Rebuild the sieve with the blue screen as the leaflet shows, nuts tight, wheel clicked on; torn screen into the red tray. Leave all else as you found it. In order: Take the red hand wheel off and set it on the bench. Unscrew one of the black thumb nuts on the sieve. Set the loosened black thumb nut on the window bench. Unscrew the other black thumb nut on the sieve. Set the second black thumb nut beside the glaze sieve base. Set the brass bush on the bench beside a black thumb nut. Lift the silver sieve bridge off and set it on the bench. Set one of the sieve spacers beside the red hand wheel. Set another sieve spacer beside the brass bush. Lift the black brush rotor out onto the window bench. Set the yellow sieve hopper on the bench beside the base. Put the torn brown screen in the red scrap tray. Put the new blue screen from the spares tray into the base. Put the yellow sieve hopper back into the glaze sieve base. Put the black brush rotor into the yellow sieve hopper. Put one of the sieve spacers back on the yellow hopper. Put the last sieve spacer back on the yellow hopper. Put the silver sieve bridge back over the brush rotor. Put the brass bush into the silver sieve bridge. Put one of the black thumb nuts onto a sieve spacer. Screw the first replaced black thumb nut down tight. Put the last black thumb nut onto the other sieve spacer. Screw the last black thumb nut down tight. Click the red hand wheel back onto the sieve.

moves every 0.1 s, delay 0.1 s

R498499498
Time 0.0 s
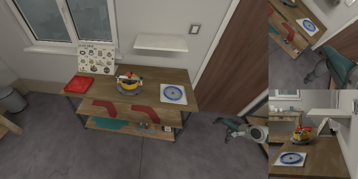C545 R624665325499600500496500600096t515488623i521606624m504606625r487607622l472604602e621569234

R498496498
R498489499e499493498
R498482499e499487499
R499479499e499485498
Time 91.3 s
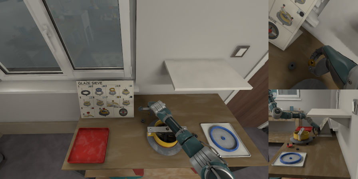C545 R526689374499600499497501600023t515527624i523565625m506565625r490543556l478542551e566625275

R498527502
R501516498
R500509498
hold
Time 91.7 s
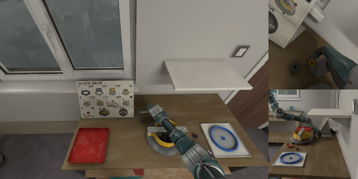C545 R525700375499600500497500600023t515527624i523565625m506565625r490543556l478542551e558626278

R499500499
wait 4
R500501498
hold
hold
R500500499t501509498i499495499m500495498
Rt500503500i500498500m500498500
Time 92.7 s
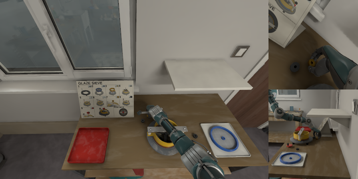C545 R526700375499600500497500600023t515527624i523565625m506565625r490543556l478542551e558626278

R500499499t500499500i500501500m500501500
Rt500499500i500501500m500502500
R499498498t500498500i500502500m500502500
R499495499t500498500i500502500m500502500
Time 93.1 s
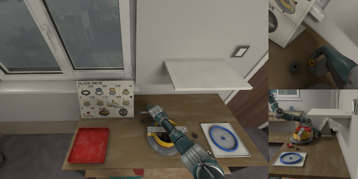C545 R526700375499600500497500600026t515525624i524567625m506567625r490543556l478542551e558626278

R499483498t500495500i500506500m500506500r500499501l500499501
R500470497t500490500i500511500m500511500r500499502
R504459490m500510500r500498506l501498505
R509455482r500499504l501499503e531496487
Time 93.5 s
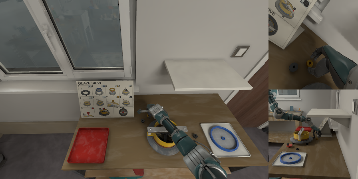C545 R526692375499600500497500600042t515518624i524575625m506575625r490542557l478541552e563626275

R514456473i500502500r500499507l501499506
R517459468i500501500l500499504
R518463464r500499504l500499504
R519465463
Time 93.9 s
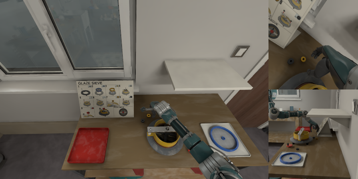C545 R531677366499600501497499600049t515515624i524579625m506579625r490541564l479539558e574625269

R521469460r500500501
R523470459
R523473458
R522477458499501500500
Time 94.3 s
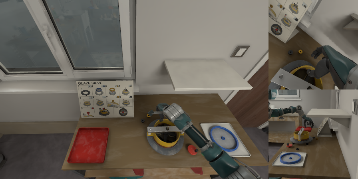C545 R540664351499600501497499600050t515514624i524579625m506579625r490540566l478539559e588621257

R520492462
R517509469
R509518481
R503517492
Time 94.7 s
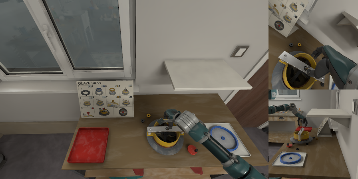C545 R549661335499600500498500600050t515514624i524579625m506579625r490540566l478539559e600614243

R499512499
hold
R499501499
hold
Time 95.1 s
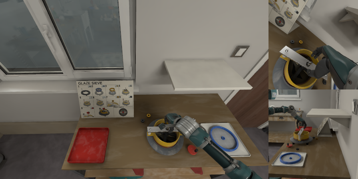C545 R549665335499600500498500600050t515514624i524579625m506579625r490540566l478539559e599615242

hold
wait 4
R499499500
hold
hold
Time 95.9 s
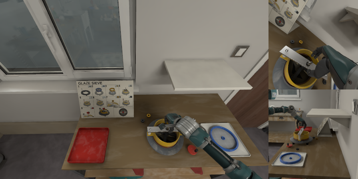C545 R549665335499600500498500600050t515514624i524579625m506579625r490540566l478539559e599615243

hold
R498507499t500505500i500495500m500495500e501499500
R498514499
R499518499t500505500i500495500m500495500
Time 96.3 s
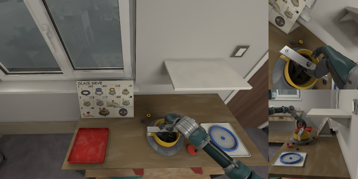C545 R549668335499600500498500600043t515518624i524575625m506575625r490540566l478539559e598615243

R499516499t500504500i500495500m500495500
R499511499t500504500i500495500m500495500
R499505499t500504500i500495500m500495500
R499502499t500504500i500495500m500495500
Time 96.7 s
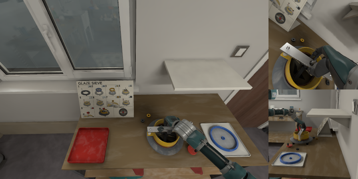C545 R549672335499600500498500600034t515521624i524570625m506570625r490540566l478539559e597617242

Rt500499500i500495500m500495500
R499501499t500505499i500498499m500498499
Rt501516496i499494498m500495497r500500498l501501498
Rt502526493i499491497m500491496r500500497
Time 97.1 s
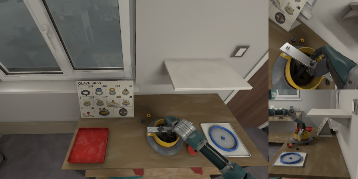C545 R549673335499600500498500600030t515523624i524568625m506568625r490540566l479539559e597617242

Rt503526492i498489497m500490496l501500497
Ri498488497m500488496r500500497l500500498
R499496500r500500497l500500498
R499489500r500500497l500500498
